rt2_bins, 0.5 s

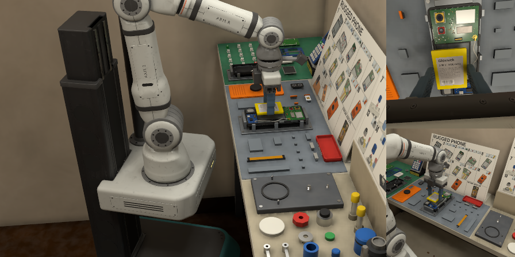R 361 73 58, -1 0 -100, 31 -95 -1, 55. Camera 584 -1363 930, -25 80 -55, 96 26 -6

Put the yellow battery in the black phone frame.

0 131 125 122 128 128 128 142
